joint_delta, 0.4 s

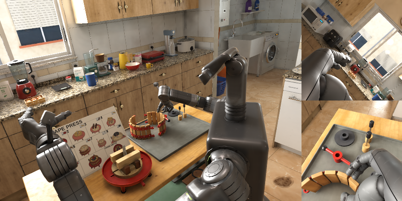R joints 37 61 -21 105 31 -113 143, 468 -512 972, 56 -7 -83, -47 -85 -25, 33, tips 15 23 124, 23 71 125, 6 71 125, -10 40 66, -21 39 60. L joints 59 41 -1 102 73 -59 77, 543 261 1353, 36 -93 2, -92 -36 -16, 96, tips 15 12 123, 21 -106 124, 4 -106 125, -13 -107 122, -28 -104 102. Torso joints 292. Base. Camera 13 671 1622, 37 -83 -41, -93 -36 -10

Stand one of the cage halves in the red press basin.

R467505496456493540539501t500500500i500500500m500499500r500500500l500500500 L501500500500500500500500 B500500500
